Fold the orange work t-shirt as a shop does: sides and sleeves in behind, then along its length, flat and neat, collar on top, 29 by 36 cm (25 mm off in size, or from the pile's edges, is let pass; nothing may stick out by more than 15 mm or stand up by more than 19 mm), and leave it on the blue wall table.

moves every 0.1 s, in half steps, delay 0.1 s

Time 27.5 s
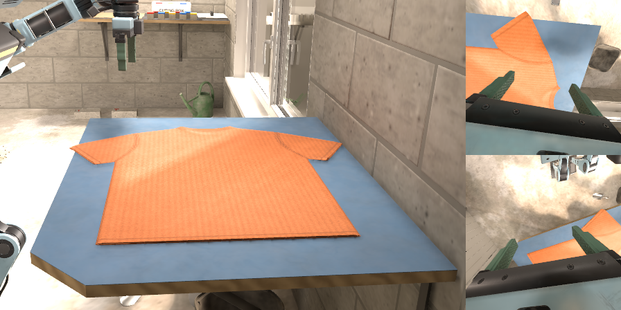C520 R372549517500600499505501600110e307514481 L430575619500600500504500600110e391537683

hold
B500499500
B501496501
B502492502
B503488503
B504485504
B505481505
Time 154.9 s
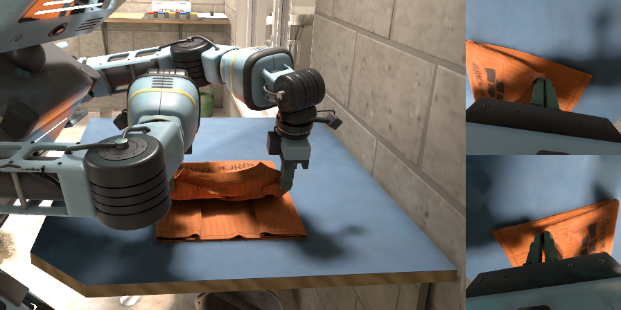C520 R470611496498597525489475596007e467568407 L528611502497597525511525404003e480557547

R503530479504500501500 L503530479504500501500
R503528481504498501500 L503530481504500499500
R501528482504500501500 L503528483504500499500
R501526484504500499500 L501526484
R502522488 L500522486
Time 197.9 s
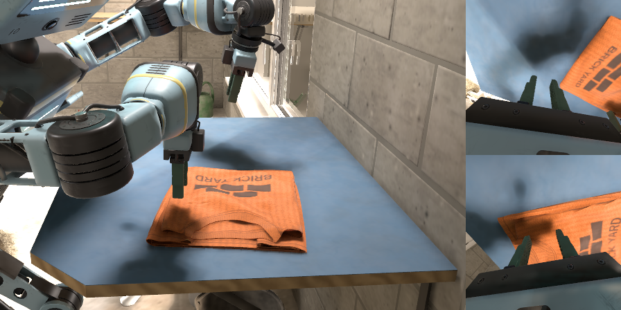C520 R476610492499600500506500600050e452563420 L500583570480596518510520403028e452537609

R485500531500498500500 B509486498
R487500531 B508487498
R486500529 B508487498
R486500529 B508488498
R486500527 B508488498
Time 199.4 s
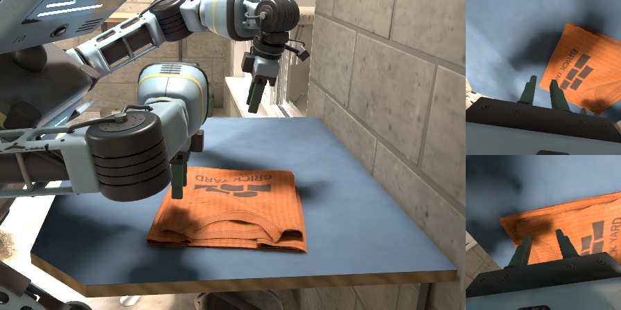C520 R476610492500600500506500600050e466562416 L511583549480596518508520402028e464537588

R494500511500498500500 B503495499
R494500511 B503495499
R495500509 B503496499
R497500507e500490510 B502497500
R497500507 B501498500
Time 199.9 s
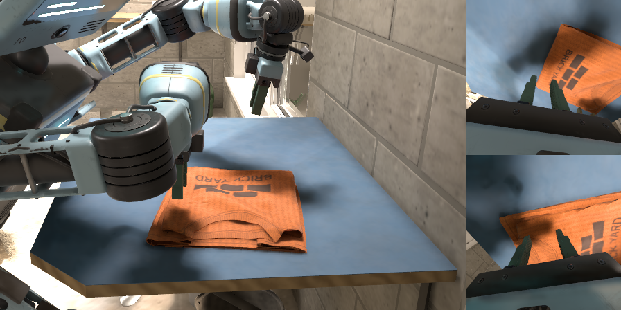C520 R476610491500600500506500600050e468562416 L513583545480596518508520402028e466537585

B501498500
hold
hold
hold
hold
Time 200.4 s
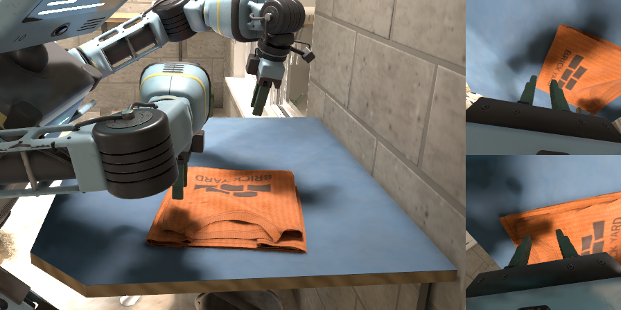C520 R476610492500600500505500600050e468561415 L514583545480596518508520402028e466537584

hold
R500500500
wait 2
R500502500 L509516466497502496500
L515534433493504495500
R500504500 L519542416493506493500
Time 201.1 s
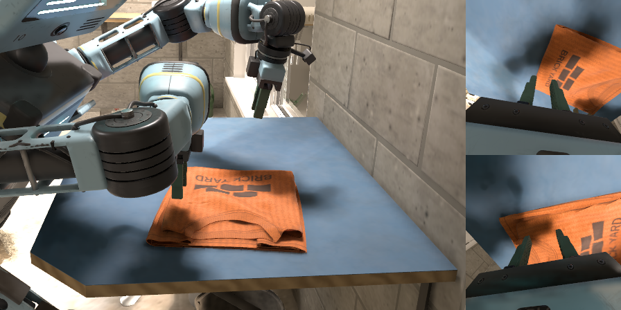C520 R476611492500600500505500600050e468561416 L515585540482597517507519402028e467537583

R500504500 L519540418493506493500
R498504502 L519540418491506493500
L519540420491506493500
R500502500 L519540420491506491500
R500504500 L519540418492506491500
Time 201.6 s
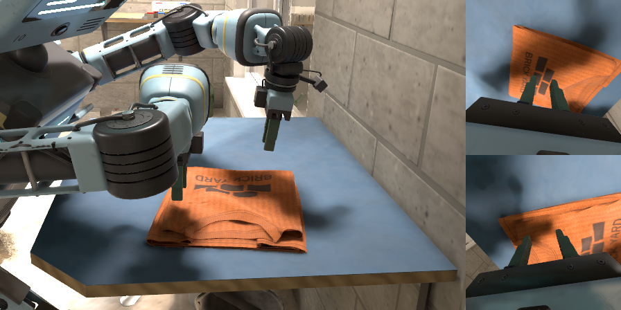C520 R476611492500600500505500600050e468562416 L520596518489599511502511401028e474542570

L519540418493506493500e513518441
R498504502 L519540418491504493500
L519538418491504493500
R498504500 L517540420493506493500
R500502500 L519540418492506491500
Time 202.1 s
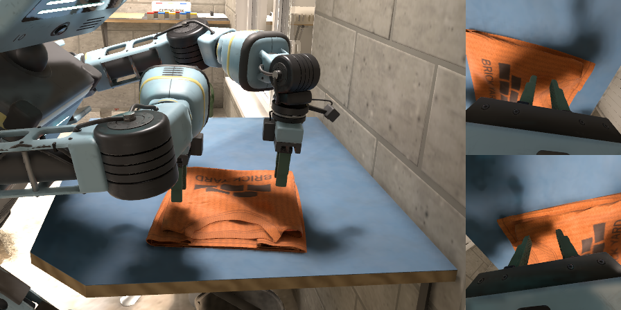C520 R476612492500600500505500600050e468562416 L525607496495600504498504400028e478549554

R500502500 L518536424491504491500
R500502502 L511522454
L504508485498502498500
hold
hold
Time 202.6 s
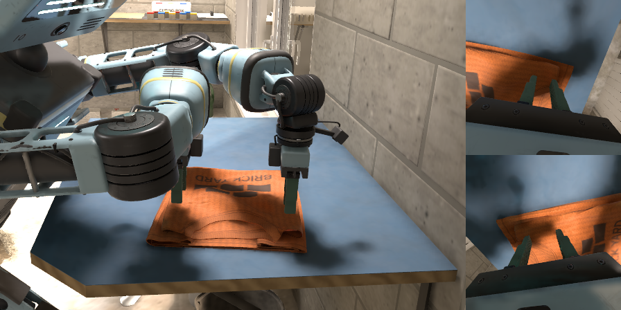C520 R476613492500600500505500600050e468562416 L528613483500600500495500400028e478555542

R501512496500498498500 L504514497
R503524493 L509528494
R503528493 L507532495
R500526498 L504528497
R500522500 L500522500
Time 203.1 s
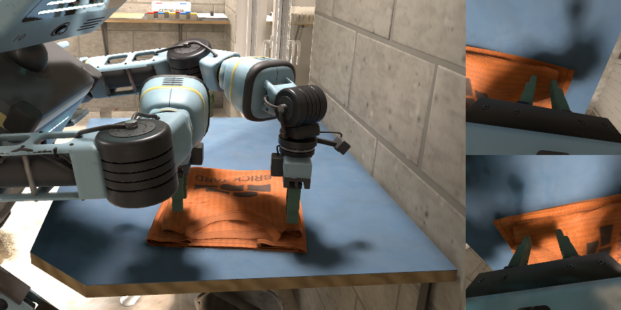C520 R476618491500600500505500600050e468564415 L530618483500600500495500400028e479558540

R500518502 L500518500
R500514500 L500514500
R500512500 L500512500
R500510500 L500510502
R500508500 L500508502
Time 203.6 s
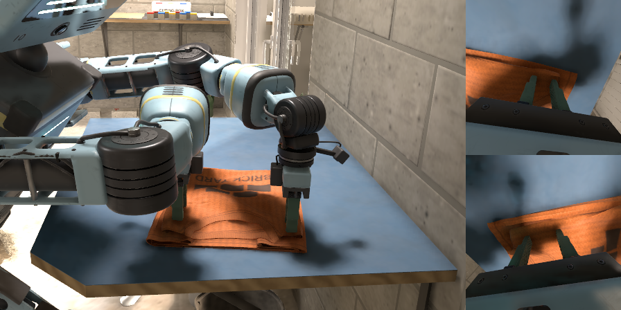C520 R476622491500600500505500600050e469567415 L530622483500600500495500400028e479560540

R500506500 L500506500
R500502500
hold
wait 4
L500502500500498500500
L500504500
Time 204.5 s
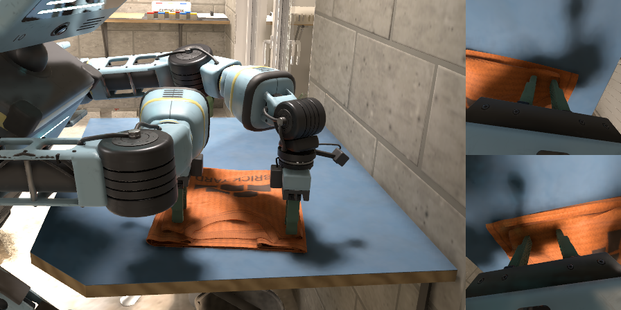C520 R476623491501600500505500600050e469568415 L530623483500600500495500400028e479561540

L500506500
L500506500
L500506500
L500506500
L500508500
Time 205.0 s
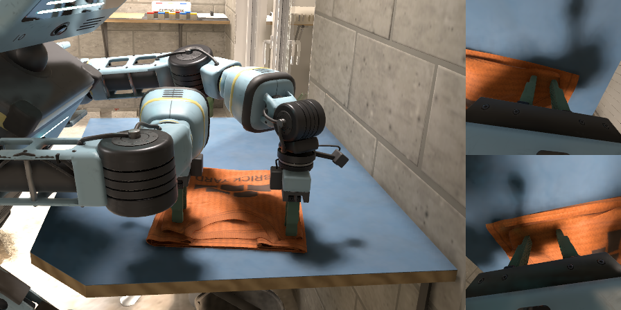C520 R476623491501600500505500600050e469568415 L530624483500600500495500400028e479561540

L500508500
L500500500
hold
hold
hold
hold
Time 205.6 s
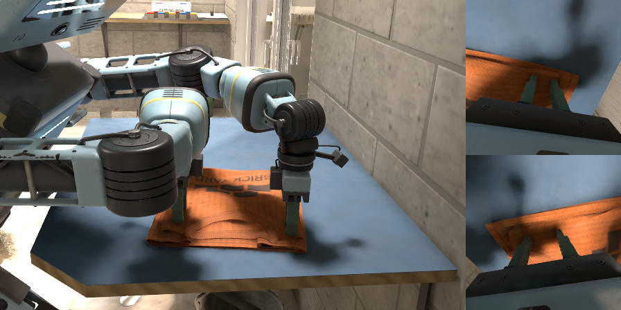C520 R476623491501600500505500600050e469568415 L530624483500600500495500400028e479561540

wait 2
R500502500
R500504502500502502500
R500506502
R500506500
R500506500
hold
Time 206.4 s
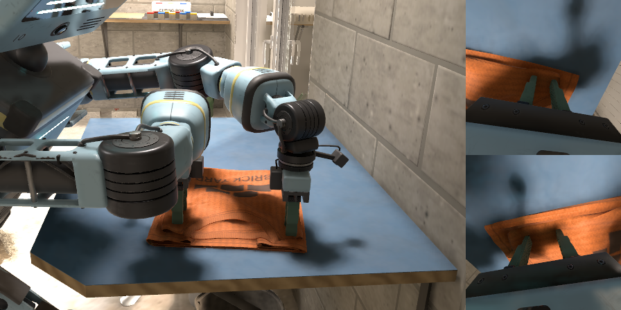C520 R476624492500600500505500600050e469568415 L530624483500600500495500400028e479561540

R500506500
R500500500 L500500500
hold
hold
hold
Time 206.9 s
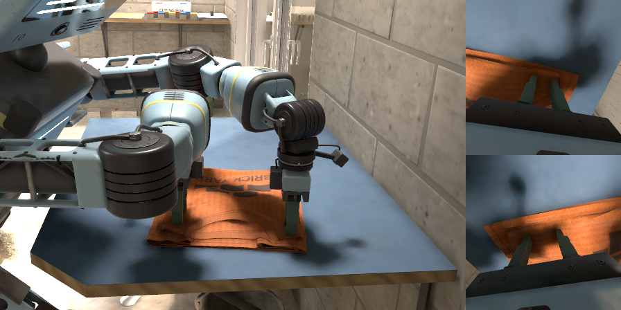C520 R476624492500600500505500600050e469569415 L530624483500600500495500400028e479561540

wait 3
L500504500
hold
R498500500
R496500501
R494502499
R494502499
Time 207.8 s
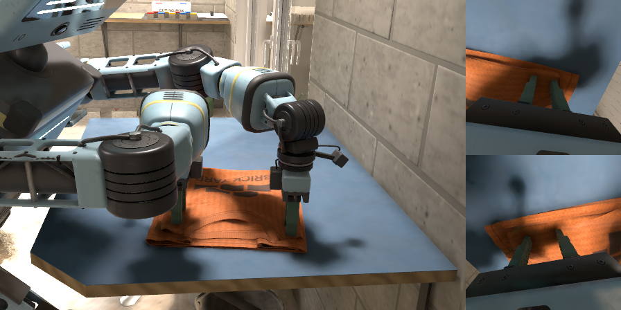C520 R475624492500600500505500600050e469569415 L530624483500600500495500400028e479561540

R494500499
R494500501
R492500501
R492502501
hold
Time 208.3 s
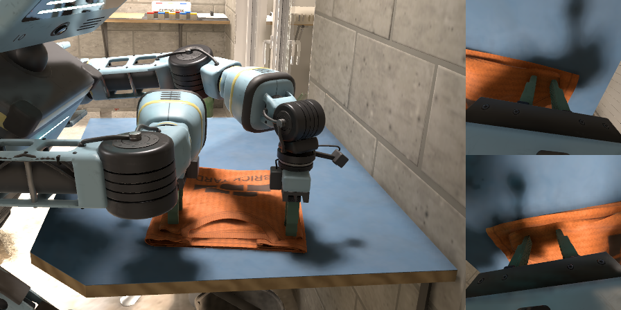C520 R474624492500600500505500600050e469569415 L530624483500600500496500400028e479561540

hold
R500500500
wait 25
L500494500
L500486500500502500500
L501478494
L502474486500500500490
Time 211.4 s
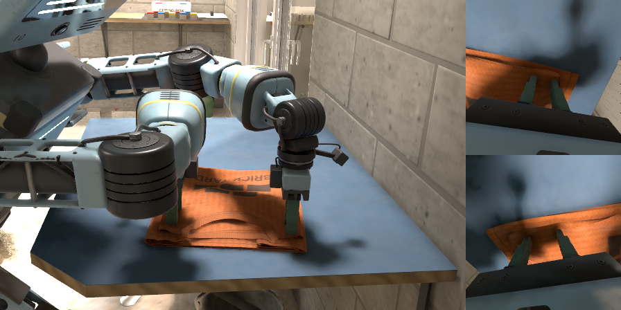C520 R473624492500600500505500600050e469569415 L529623483500600500495500400028e479560540

L501478467500500500490
L503486457500500500494
L501496467
Le500514486
L502500502
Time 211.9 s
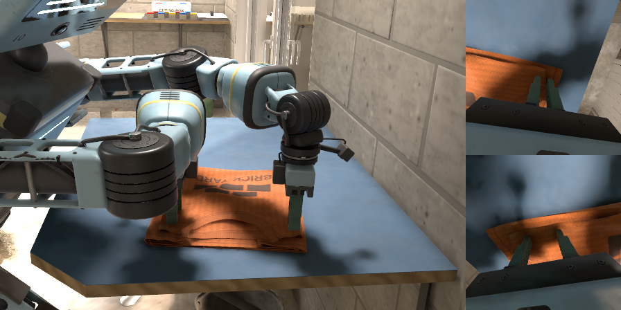C520 R473624492500600500505500600050e469569415 L530618475500600500495500400013e477560531

L503502493500500500494e500522490
L501508469
L500518462
L499522472
L500526488
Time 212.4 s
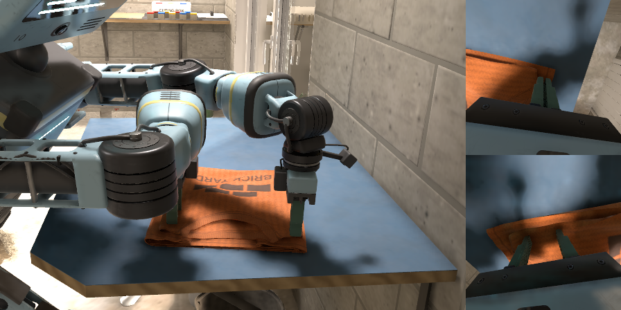C520 R473624492500600500505500600050e469569415 L530620470500600500495500400003e476566524

L502522498
L502516500
L500508500
L500502500500500500497
L500500500
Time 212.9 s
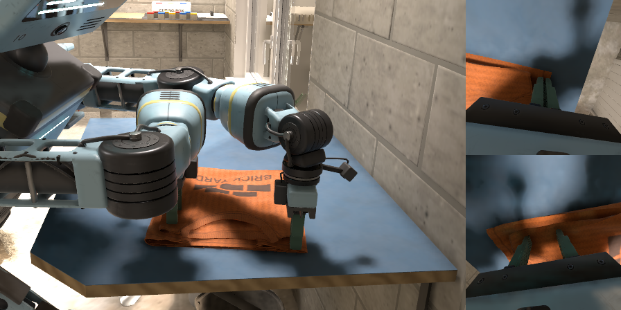C520 R473624492500600500505500600050e469569415 L530625469500600500495500400003e475569522

L500500500500500500506
hold
L500500500
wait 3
L500504500
L500506500
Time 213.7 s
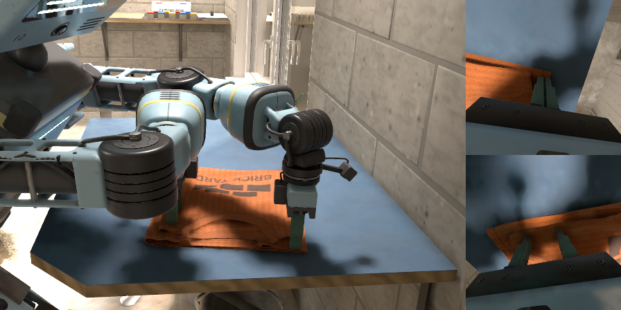C520 R473624492500600500505500600050e469569415 L531625469500600500495500400002e475568522

L500506500
L500508500
L500510500
L500500500
hold
hold
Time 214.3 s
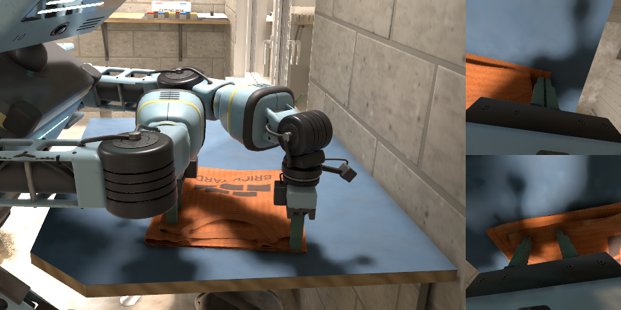C520 R473624492500600500505500600050e469569415 L530625469500600500495500400002e475569522

R500500500
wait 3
R498500500
R496500501 L500504500
R496500501
R496500501
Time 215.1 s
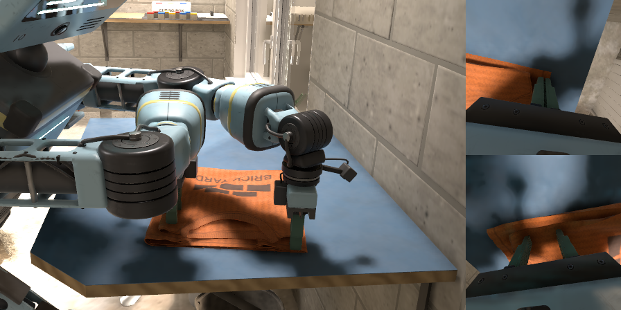C520 R473624492500600500505500600050e469569415 L530625469500600500495500400002e475569522

R494500499
hold
R496500501
R496502501
hold
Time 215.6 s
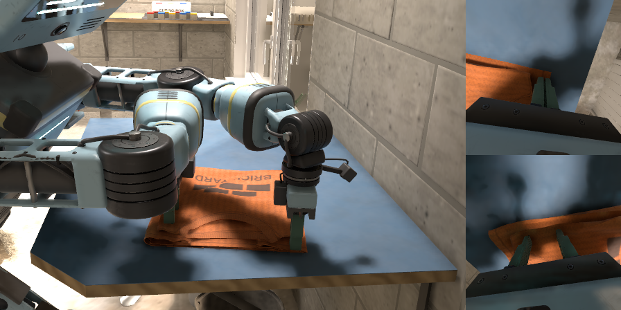C520 R472624492500600500505500600050e469568415 L530625469500600500495500400002e475569522

hold
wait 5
R498498500
R498494500
R500486500
R500482500
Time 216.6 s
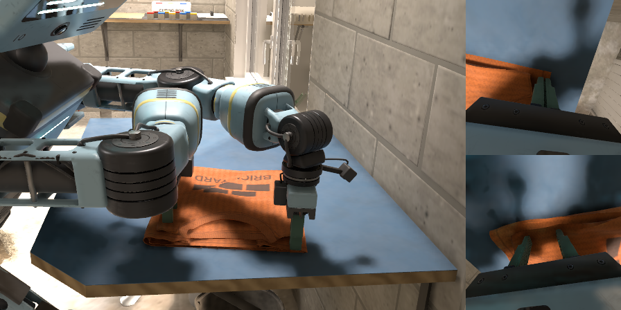C520 R471623492500600500505500600050e469568415 L530625469500600500495500400002e475569522

R500474500
R500470500
R502480500
R502492500
hold
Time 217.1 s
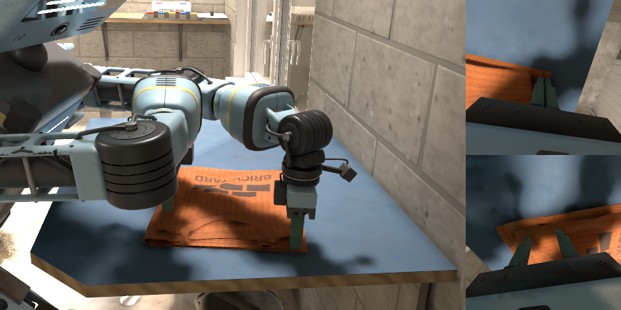C520 R471617492500600500505500600050e468565415 L530625469500600500495500400002e475569522

hold
R498500476500500500481
R496498448500500500463
R494500428
R493504422500500500480
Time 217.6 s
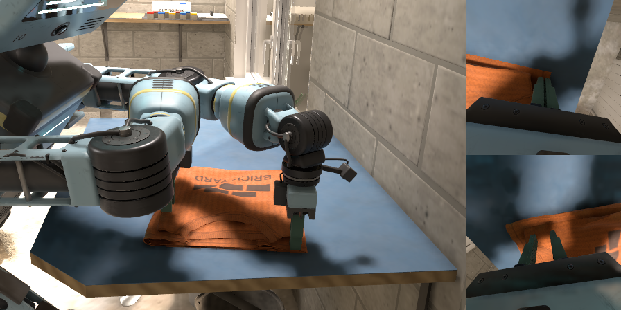C520 R470617483500600500505500600013e466565406 L530625469500600500495500400002e475569522

R492512426
R490516439e476504441
R492522463
R495526485
R497526494
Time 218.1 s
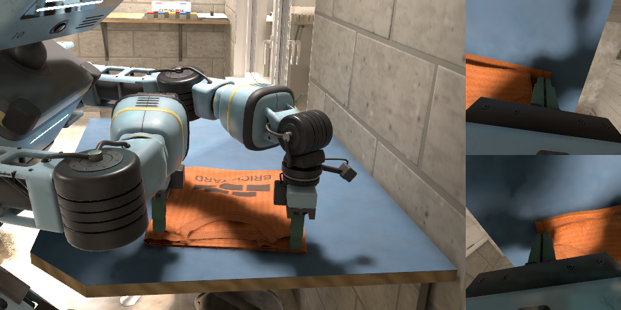C520 R468621470500600500505500600002e462567393 L530625469500600500495500400002e475568522

R500520498
R502514500
R504510501
hold
hold
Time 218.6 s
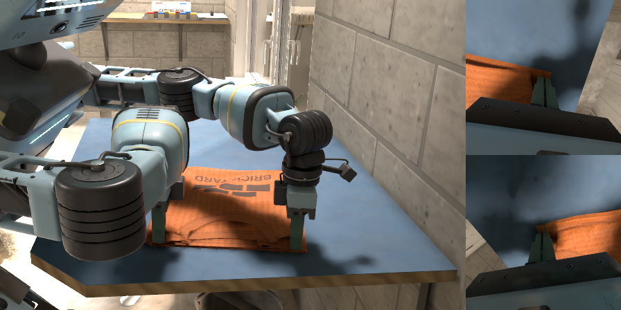C520 R468625469500600500505500600002e462570393 L530625469500600500495500400002e475568522

R500500500
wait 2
R504500499
R508500501
R510500500
R510500500
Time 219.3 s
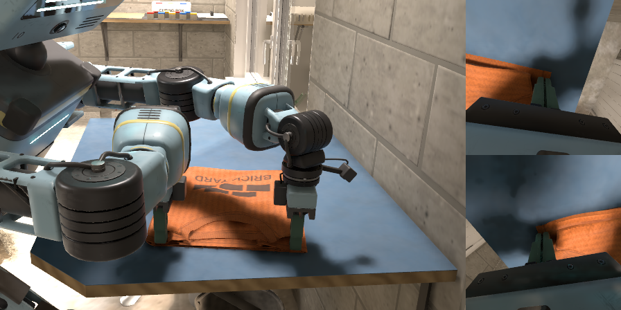C520 R469625469500600500505500600002e462570393 L530625469500600500495500400002e475568522

R510500500
R510500498
R506502499
hold
hold
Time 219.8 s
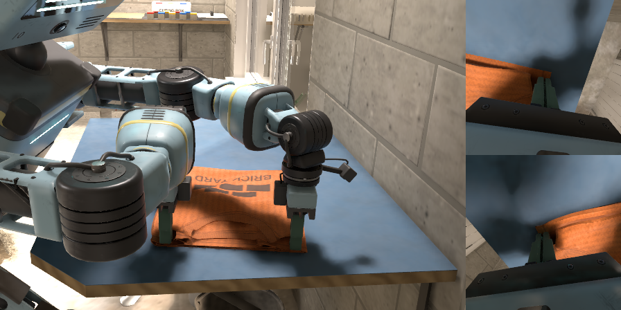C520 R471625469500600500505500600002e462570393 L530625469500600500495500400002e475568522

R500500500
hold
R500498500
R500492500
R500482500502500498506
R503472504
R504468512500500500518
R508470537
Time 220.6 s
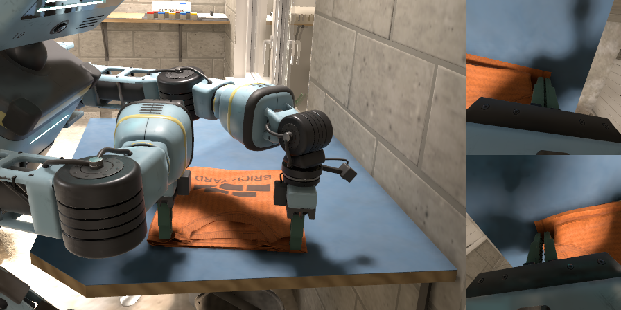C520 R472621469501600501505499600006e462568393 L530625469500600500495500400002e475568522

R514476563500500500511
R518488572
R517498566
R511502541500500500500
Re502490514
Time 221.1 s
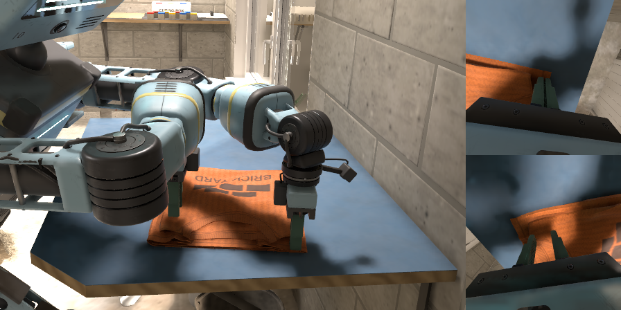C520 R475616484501600500505500600030e467566407 L530625469500600500495500400002e475568522

R502500500
hold
hold
R500500500
R500508500
R504522499500498502500
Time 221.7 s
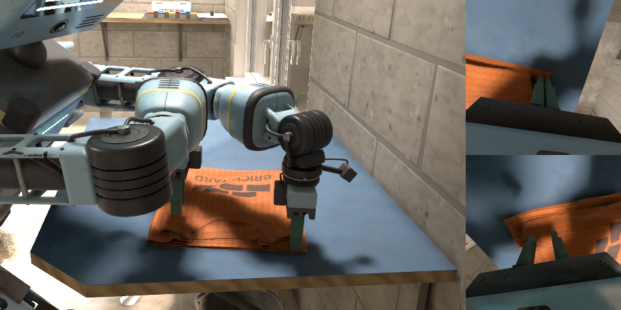C520 R476616486501600500505500600030e467565409 L530625469500600500495500400002e475568522

R504530497
R502526498
R498518500
R496512501
R492506501
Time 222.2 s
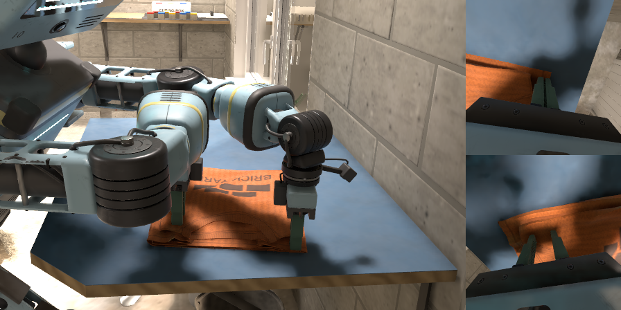C520 R476622486500600500504500600030e467568409 L530625469500600500495500400002e475568522

R490502500
R488500500
R486500500
R486500500
R486500500
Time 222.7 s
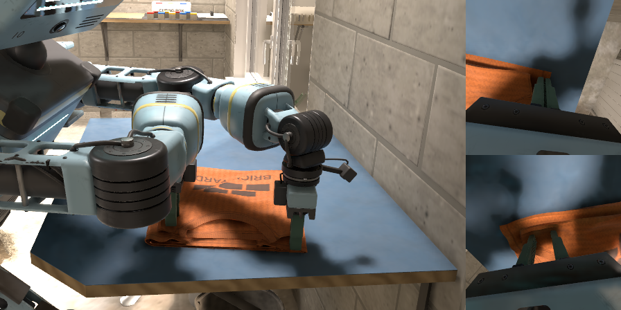C520 R472623486500600500504500600030e467568409 L530625469500600500495500400002e475568522

R488500500
R486502500
R488502500
hold
R500500500
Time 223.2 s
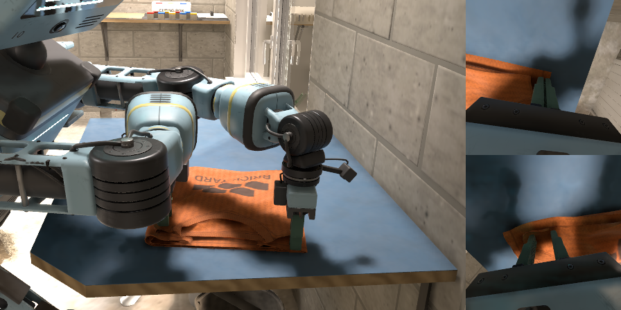C520 R469623486500600500504500600030e467569409 L530625469500600500495500400002e475568522

hold
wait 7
R500494500498502500500 L500502498498498502500
R500486500 L500500498
R500476500 L500492500500500500500
R500470502 L500480500500500500508
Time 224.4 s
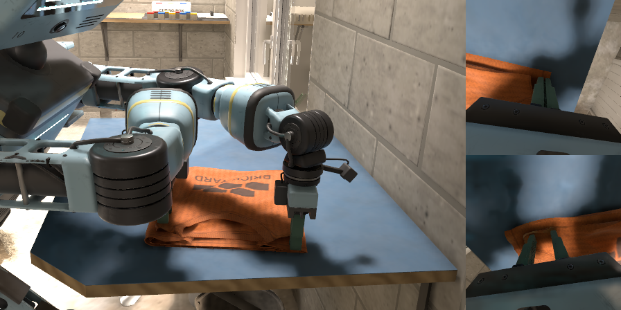C520 R469621486500600500505500600030e467568409 L530625469499600499496499400002e474569521

R497462507 L499464506500500500500
R492456515 L499452516500500500528
R490456524 L495446541
R489456530 L489446569500500500527
R489460534 L488460587
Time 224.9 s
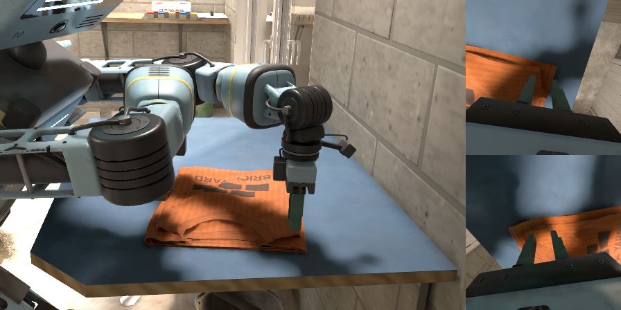C520 R468610489500600500505500600030e467562412 L529614475499600500495500400037e476562528

R489464534 L488478591
R491476530 L490490587500500500500
R496486523e498480527 L492496576
R498494512e498484512 L496500547
R499498504e499494506
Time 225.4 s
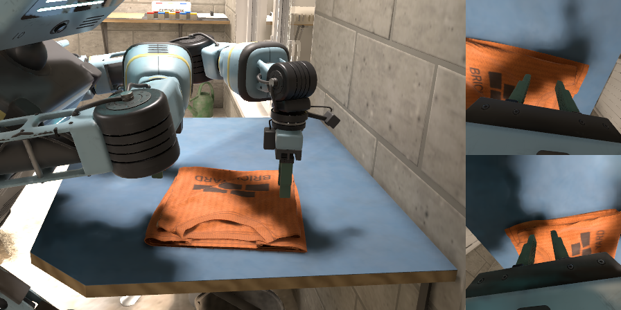C520 R465603498500600499505501600030e468556421 L526609497500600499496499400050e480557558

Re500500502
hold
hold
hold
hold
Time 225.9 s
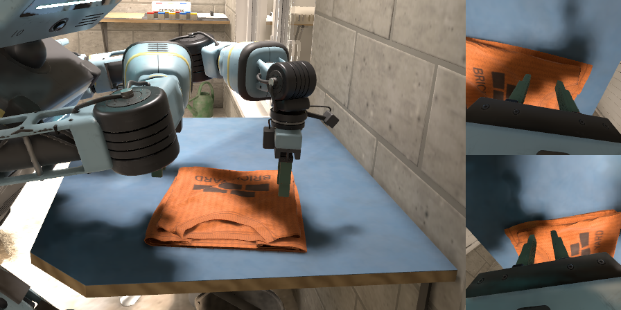C520 R465603498500600500505500600030e468556421 L526610497499600500495500400050e480556558

L495510533
L490524564500502498500
L489536571
L490540552
R500500498 L494528525
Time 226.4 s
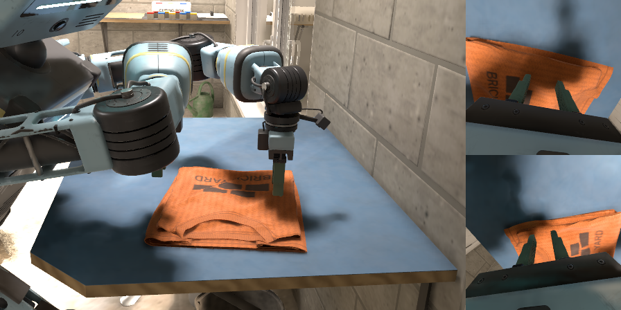C520 R465603498500600500505500600030e468556421 L524615509500600499495499400050e479558569

L497510507
hold
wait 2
L502504500502500500500
L502510500
L500512500
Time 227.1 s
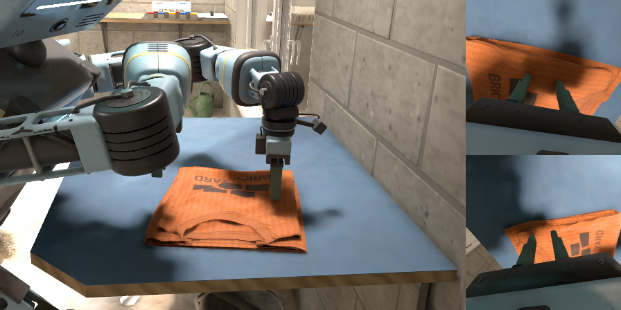C520 R465603497500600500505500600030e468556421 L524618511500600500495500400050e478560573

L500512500
L500512500
L502512500
L502512500
L502512500
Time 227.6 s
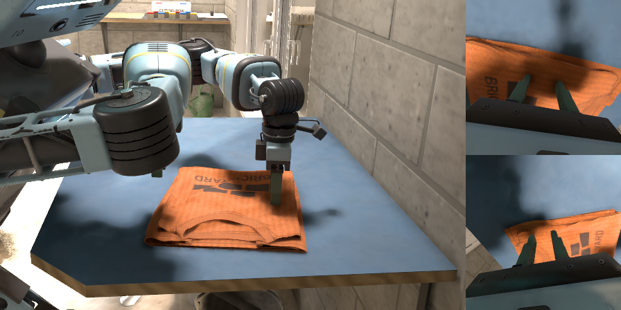C520 R465603497500600500505500600030e468556421 L524621511500600500495500400050e478561572

L500512500
L500512500
L500512500
L500512502
L500514502
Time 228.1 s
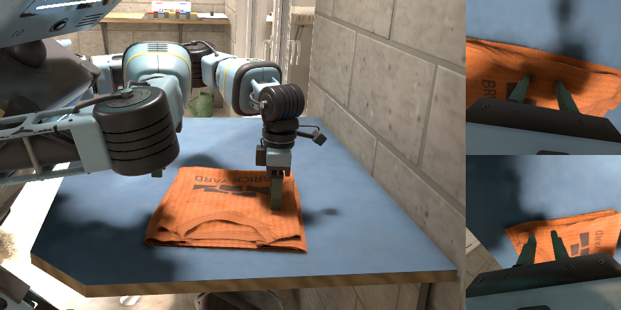C520 R465603497500600500505500600030e468556421 L524624511500600500495500400050e479563572

L500500500
hold
hold
hold
hold
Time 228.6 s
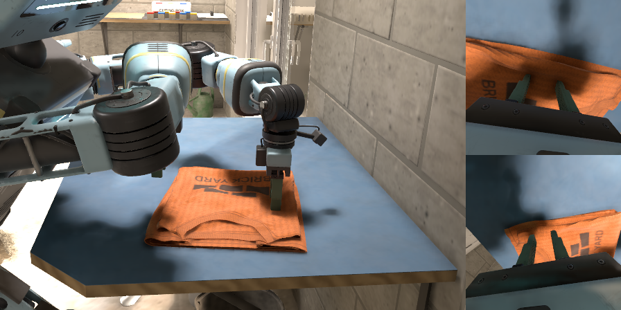C520 R465603497500600500505500600030e468556421 L524624511500600500495500400050e479563572

hold
L500488500
L500474502
L504466512
L506466525
L510478547
